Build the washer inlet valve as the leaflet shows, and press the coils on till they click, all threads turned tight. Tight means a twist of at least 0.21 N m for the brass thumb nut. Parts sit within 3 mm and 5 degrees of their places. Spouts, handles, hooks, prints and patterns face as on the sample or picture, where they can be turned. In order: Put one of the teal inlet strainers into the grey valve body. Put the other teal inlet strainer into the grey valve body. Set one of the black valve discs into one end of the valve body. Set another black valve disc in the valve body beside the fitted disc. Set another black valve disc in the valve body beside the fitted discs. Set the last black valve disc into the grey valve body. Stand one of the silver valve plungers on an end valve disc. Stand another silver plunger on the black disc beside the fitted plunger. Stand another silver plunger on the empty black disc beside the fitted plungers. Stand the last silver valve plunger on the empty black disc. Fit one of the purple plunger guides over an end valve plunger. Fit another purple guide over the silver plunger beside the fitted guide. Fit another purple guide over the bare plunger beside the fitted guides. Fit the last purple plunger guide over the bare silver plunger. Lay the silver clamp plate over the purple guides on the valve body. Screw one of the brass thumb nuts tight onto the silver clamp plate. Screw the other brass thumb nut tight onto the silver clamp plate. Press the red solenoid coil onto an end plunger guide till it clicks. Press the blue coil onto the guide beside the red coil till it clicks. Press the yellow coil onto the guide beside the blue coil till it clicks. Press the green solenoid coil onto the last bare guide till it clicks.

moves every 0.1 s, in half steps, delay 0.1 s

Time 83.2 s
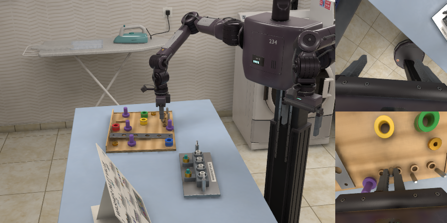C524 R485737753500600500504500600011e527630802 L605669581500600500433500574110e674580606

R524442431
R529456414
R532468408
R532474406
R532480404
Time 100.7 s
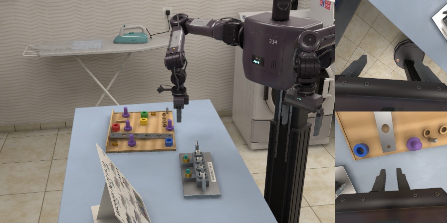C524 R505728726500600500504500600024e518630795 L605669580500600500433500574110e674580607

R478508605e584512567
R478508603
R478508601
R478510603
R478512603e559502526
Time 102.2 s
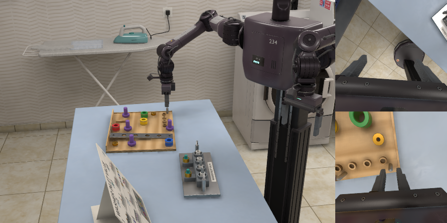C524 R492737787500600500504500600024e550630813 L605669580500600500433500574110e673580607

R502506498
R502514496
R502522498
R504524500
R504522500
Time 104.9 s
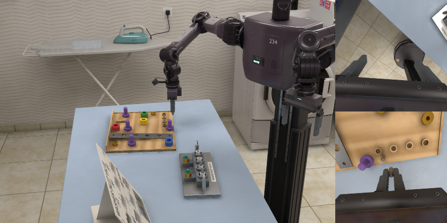C524 R500730750500600500504500600011e534632807 L605669580500600500433500574110e673580607

R526482401
R526484399
R528484401
R528484401
R528484401
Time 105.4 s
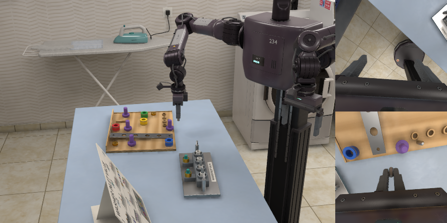C524 R507726723500600500504500600011e511628788 L605669580500600500433500574110e673580607

R526486401e432482394 Le496502498
R526488401
R526488401
R528488401
R526490401
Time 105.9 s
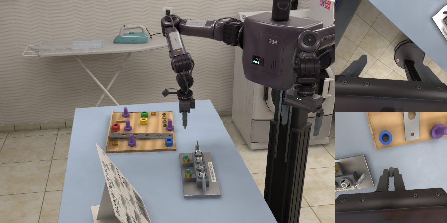C524 R514723695500600501504499600011e497625757 L605669580500600500433500574110e674580607

R526492401e487494385
R526494399e495496389
R526496401e504498392
R526500401
R524504403
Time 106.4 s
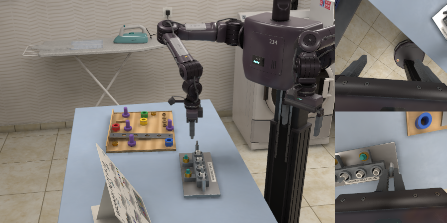C524 R521722667500600501504499600011e496624727 L605670580500600500433500574110e674580607

R523512409
R521518421
R513522447
R508524474
R502516494
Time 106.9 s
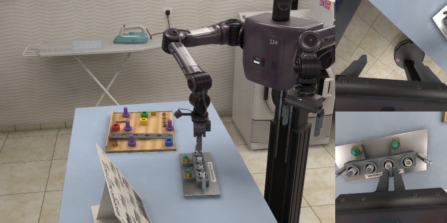C524 R526726646500600501504499600011e502629709 L606670580500600500433500574110e674580607

R500504502
hold
hold
hold
hold
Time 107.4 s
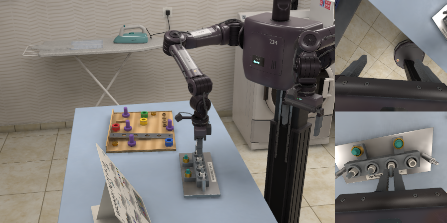C524 R526728645500600500504500600011e502629708 L605669580500600500433500574110e674580607

R500498504
R498498506
hold
hold
hold
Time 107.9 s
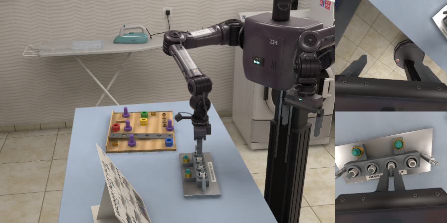C524 R526728645500600500504500600011e502629709 L605670580500600500433500574110e674580607

R500506504
R500512504
R502516504
R502518504
R500518504
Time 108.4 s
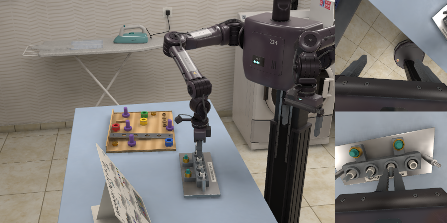C524 R526731645500600500504500600011e503631708 L605670580500600500433500574110e674580607

R500514504
R502506502
hold
hold
R500502502500500500510
R500502502500500500508
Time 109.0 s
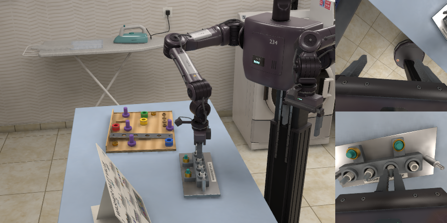C524 R526733645500600500504500600011e503632708 L605670580500600500433500574110e674580607

hold
hold
R500496502
R502480504
R500466506
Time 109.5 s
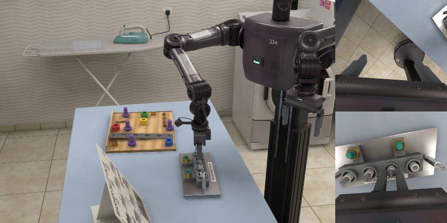C524 R526733645500600501504499600019e503632708 L605670580500600500433500574110e674580607

R495462522
R489466543500500500505e482476537
R480472569e474476563
R472482593e473482585
R470490602
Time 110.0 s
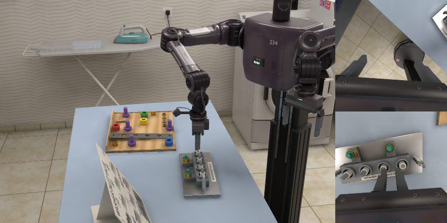C524 R523724656500600500504500600022e497626723 L605669580500600500433500574110e674580607

R470496604
R470498604
R470500604
R472502603
R472504603
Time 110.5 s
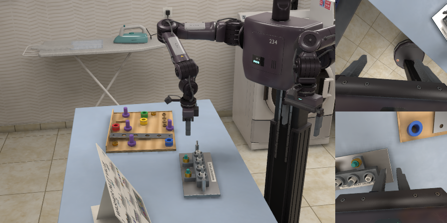C524 R514724685500600500504500600024e496625753 L605670580500600500433500574110e674580607

R470504600e528498604
R470506602
R472508603
R470510602
R470512602
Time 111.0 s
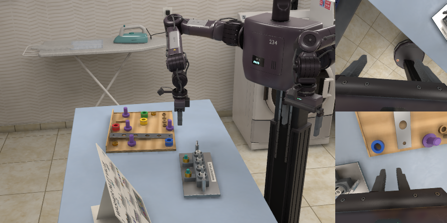C524 R505726713500600500504500600024e508628784 L605669580500600500433500574110e674580607

R472514601
R472516601
R472520599
R474524593
R475528583
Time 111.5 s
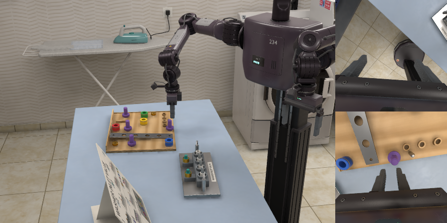C524 R497731741500600500505500600024e527631803 L605669580500600500433500574110e674580607

R483530557
R492526532
R497514512
hold
hold
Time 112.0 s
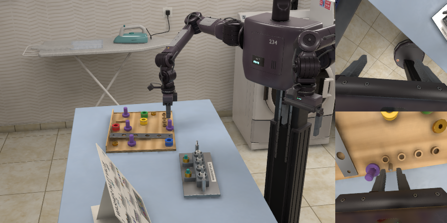C524 R493737751500600500504500600024e530631805 L605669580500600500433500574110e674580607

R504498500
hold
hold
hold
R504498498
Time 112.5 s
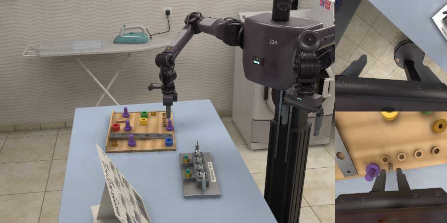C524 R494737751500600500504500600024e530631805 L605669580500600500433500574110e674580607

hold
hold
hold
R502508502
R502516502
R502520500
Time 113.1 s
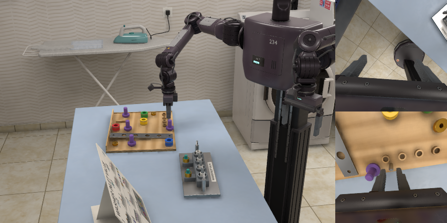C524 R494738751500600500504500600024e529631804 L605669580500600500433500574110e674580607

R502524500
R502522500
R502518500
R502510500
hold
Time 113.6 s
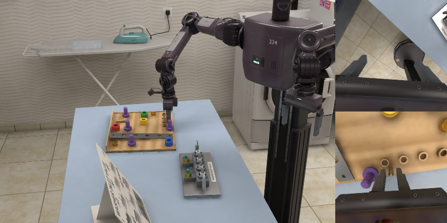C524 R494744751500600500504500600024e526631802 L605669580500600500433500574110e674580607

hold
R502498500500500500484
hold
hold
hold
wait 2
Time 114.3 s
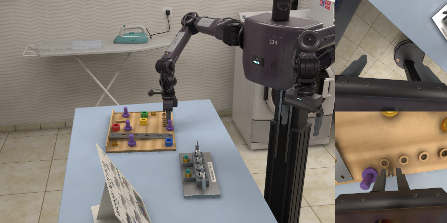C524 R494744751500600500504500600011e526631802 L605669580500600500433500574110e674580607

hold
hold
R502494500500500500497
R502480500500500500497
R504460496500500500497
R511440481500500500497
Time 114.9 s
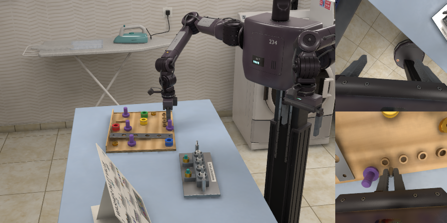C524 R494740751500600500504500600011e528630803 L605669580500600500433500574110e674580607

R516426461500500500504
R524430437
R529440420500500500500
R533452410
R536464406
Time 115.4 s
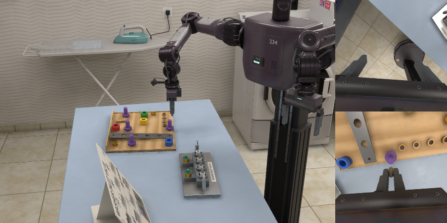C524 R500723733500600500504500600011e522630799 L605669580500600500433500574110e673580607

R536472402
R536476402
R538482402e428484404
R538488400e438484392
R538492400e447488385
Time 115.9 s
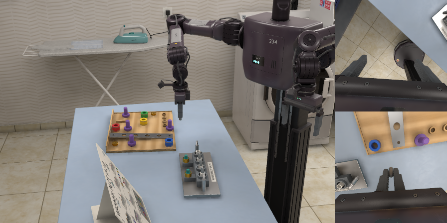C524 R510717705500600500504500600011e503627774 L605669580500600500432500574110e674580606

R538496400e457484379
R536498400e467476374
R536502400e479484375
R536510402
R536518406
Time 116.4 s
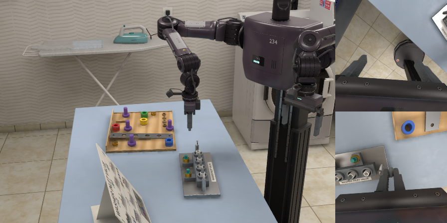C524 R519718677500600501505499600011e495623741 L605670580500600500433500574110e674580607

R533526412
R529536424
R519536451
R509532477
R502518494
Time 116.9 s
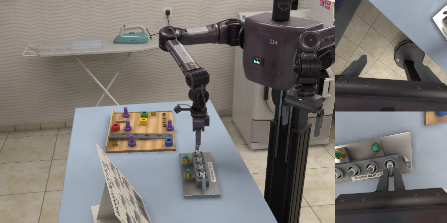C524 R526727659500600500504500600011e498629721 L605670580500600500433500574110e674580607

hold
hold
hold
hold
hold
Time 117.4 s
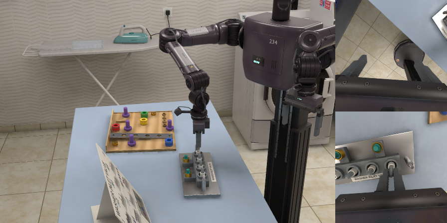C524 R526728659500600500504500600011e498630721 L605670580500600500433500574110e674580607

R500498504
hold
hold
R500500504
hold
hold
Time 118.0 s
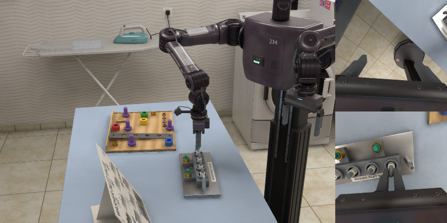C524 R526728659500600500504500600011e498630721 L605670580500600500433500574110e674580607

R500504504
R498510504
R500516504
R500520502
R500518502
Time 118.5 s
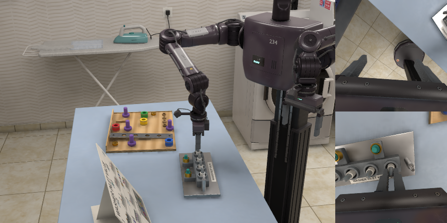C524 R525732660500600500504500600011e498632721 L605670580500600500433500574110e674580607

R500512502
R502506502
hold
hold
R500500504500500500510
R500500504500500500508e500492496
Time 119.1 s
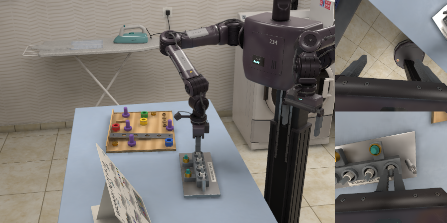C524 R525733659500600500504500600011e498633720 L605670580500600500433500574110e674580607

Re500492496
hold
R500490502
R500474502
R497464512
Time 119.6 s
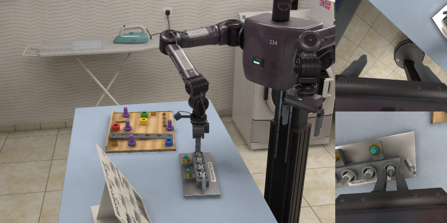C524 R525732660500600500504500600019e498630720 L605670580500600500433500574110e674580607

R492462526
R483468549500500500513
R471478576
R466490592
R464496598
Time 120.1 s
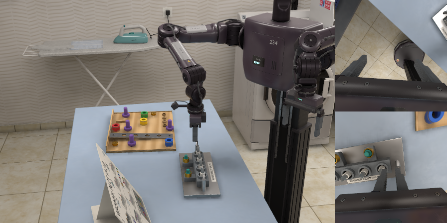C524 R520724672500600500504500600030e495626738 L605670580500600500433500574110e674580607

R464500598e504496600
R464502596e514494601 Le494500494
R464506596
R466506594
R466506596
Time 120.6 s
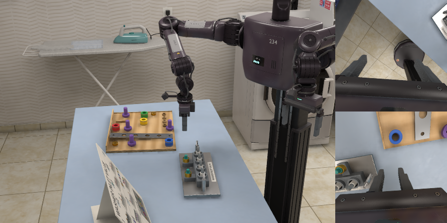C524 R510725699500600500504500600032e500626768 L605670580500600500433500574110e674581606

R466510596
R464510594
R464512594
R466514592
R469516586
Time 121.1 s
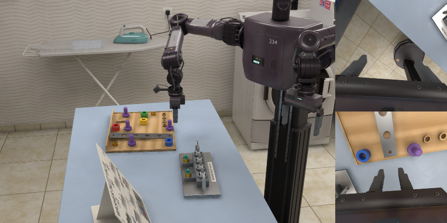C524 R500728725500600500504500600032e516629793 L605669580500600500433500574110e674581606

R476516569
R483516545
R490512525
hold
hold
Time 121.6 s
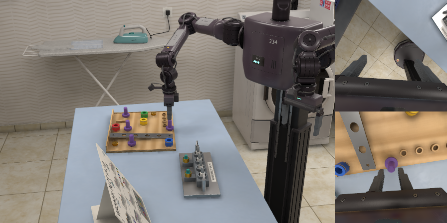C524 R495732739500600500504500600032e522630799 L605669580500600500433500574110e674581606

hold
hold
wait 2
R502500500
R504500498
hold
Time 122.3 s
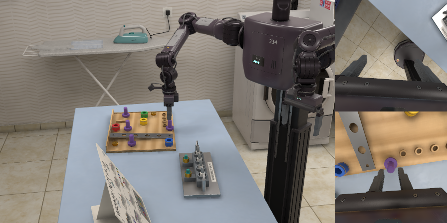C524 R495732738500600500504500600032e522630799 L605669580500600500433500574110e674581606

hold
R502498502
hold
R502506500
R502514500
R502524500
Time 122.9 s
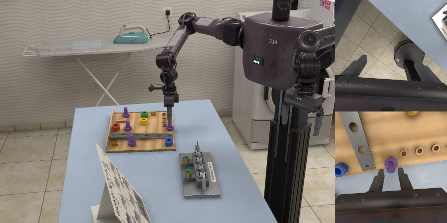C524 R495734738500600500504500600032e521630798 L605669580500600500433500574110e674581606

R502530500
R502528502
R504522502
R504512500
hold
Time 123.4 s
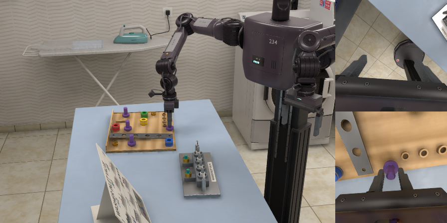C524 R495741738500600500504500600032e519630796 L605669580500600500433500574110e674581606

hold
R502498500500500500479
hold
hold
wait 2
R502498502
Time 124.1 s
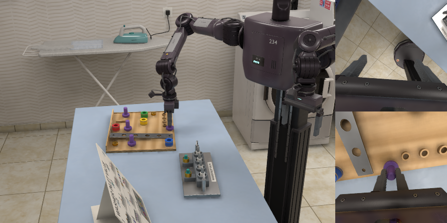C524 R495741738500600500504500600019e519630796 L605669580500600500433500574110e674581606

R502496502
R502482498
R504468492
R512464469
R518464441
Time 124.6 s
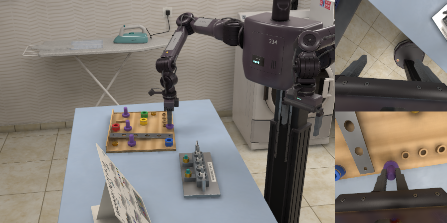C524 R496736737500600500505500600019e519630796 L605669580500600500433500574110e674581606

R523464419
R526468407
R528472401
R528474401e441488410
R530476404e448488403
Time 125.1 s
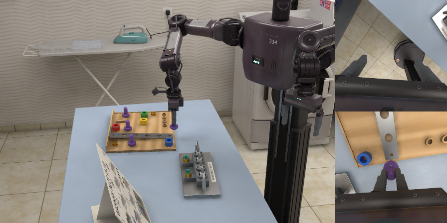C524 R502728713500600500504500600019e504628777 L605669580500600500433500574110e674580606

R530478404e456490399
R528478403e464494396
R528478401e472490396
R528482401e480490395
R528484401
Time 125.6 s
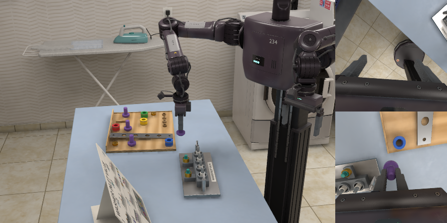C524 R509722685500600500504500600019e495626749 L605669580500600500433500574110e674580606

R528484401
R528484403e509478390
R528484403e516470393
R528484403e526472393
R528486401e532482400
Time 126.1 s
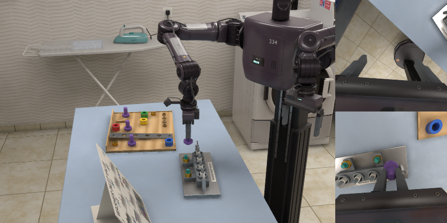C524 R517718657500600501504499600019e498620720 L605670580500600500433500574110e674581606

R526488401e538496404
R526492403e546504407
R526494405e551506411
R525498409e557512415
R525504417e559516423
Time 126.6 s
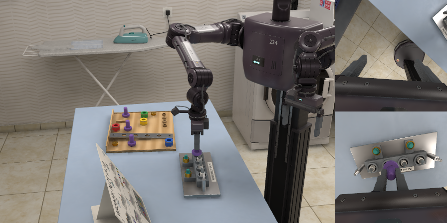C524 R524716629500600501504499600019e511621695 L605670580500600500433500574110e674581606

R518510441e549516443
R508514466
R503510488
hold
hold
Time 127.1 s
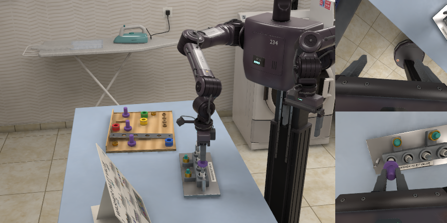C524 R528719617500600500504500600019e519623687 L605670580500600500433500574110e674581606

hold
hold
hold
R500498504
R498498506
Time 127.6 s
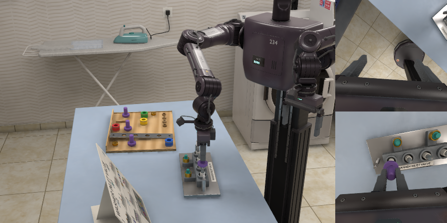C524 R527719617500600500504500600019e519623687 L606670580500600500433500574110e674581606

hold
hold
R502498504
hold
R502502504
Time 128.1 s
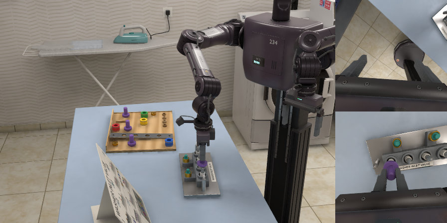C524 R527719617500600500504500600019e518623687 L605670580500600500433500574110e674581606

R502506504
R502512504
R502520504
R500524504
R500526504
